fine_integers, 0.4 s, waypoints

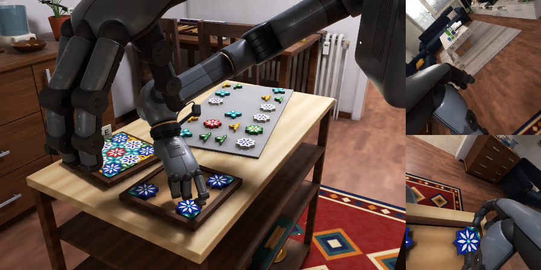R 462 83 821, -2 -1 -100, -56 83 0, 29, tips 17 15 108, 27 77 109, 6 45 64, -13 42 57. L 429 443 1162, 0 0 -100, -49 -87 0, 96, tips 17 13 122, 29 -106 123, 6 -107 125, -18 -107 121. Base. Camera 315 716 1285, 16 -89 -44, -99 -17 -1
46155,8255,82066,9213,-29836,71,2916,1667,1535,10798,2672,7690,10908,560,4511,6397,-1346,4194,5729,42867,44323,116167,-30330,8021,48,9600,1687,1265,12196,2906,-10599,12348,560,-10691,12459,-1799,-10702,12099,0,0,0

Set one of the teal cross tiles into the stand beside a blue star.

44910,-7166,83110,9809,-29667,50,3050,1762,1440,10798,2656,7812,10910,560,4366,7481,-1329,3996,6609,42857,44259,116200,-30323,8018,49,9600,1684,1263,12196,2906,-10598,12349,560,-10690,12459,-1799,-10702,12099,1,-3,3
